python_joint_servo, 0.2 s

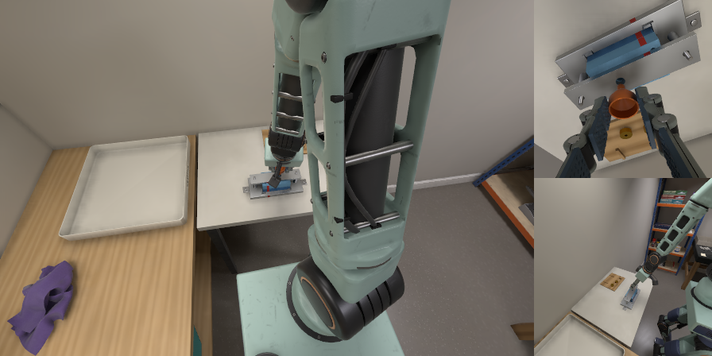R joints -20 17 -17 144 29 -3 -12, 415 -3 120, 37 -8 -92, 22 98 0, 32. Torso joints 408. Base. Camera -10 122 713, 55 -10 -83, -19 -98 0
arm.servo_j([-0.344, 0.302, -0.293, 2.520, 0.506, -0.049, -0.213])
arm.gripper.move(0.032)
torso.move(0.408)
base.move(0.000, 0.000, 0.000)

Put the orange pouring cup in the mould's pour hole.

arm.servo_j([-0.268, 0.331, -0.211, 2.524, 0.488, -0.091, -0.196])
arm.gripper.move(0.028)
